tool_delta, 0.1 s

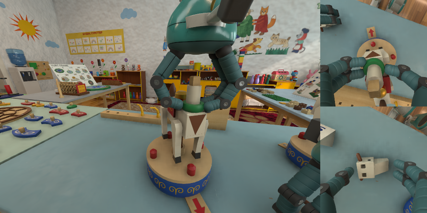R 228 201 100, 0 100 0, -98 0 -20, 74, tips 0 -46 146, 12 45 147, -12 45 147. L 55 68 178, 1 100 0, -100 1 -1, 30, tips 0 26 130, 12 -20 131, -12 -22 131. Base. Head 25 19. Camera 239, 0 33 94, 100 0 0

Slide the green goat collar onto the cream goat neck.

R500500513500500500495t500505500i500496500m500496500 L500500500500500500507t500504500i500495500m500496500 B500500500
